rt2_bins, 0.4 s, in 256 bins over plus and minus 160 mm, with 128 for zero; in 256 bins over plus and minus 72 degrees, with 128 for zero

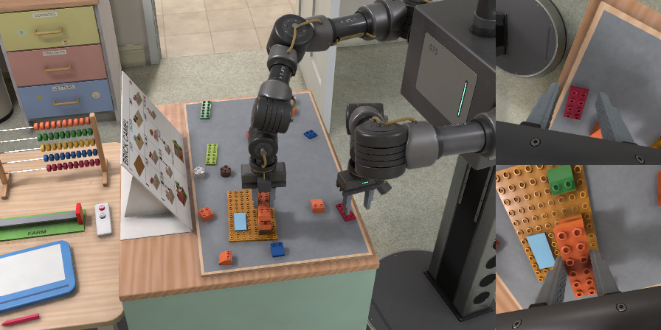R 587 -48 888, 0 0 -100, -95 30 0, 31. L 359 40 874, 0 0 -100, 100 -2 0, 48. Base. Camera 1001 1051 2035, -24 -72 -65, -94 34 -2

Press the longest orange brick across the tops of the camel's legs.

0 128 128 119 128 128 128 254 128 128 128 128 128 128 145 128 128 128
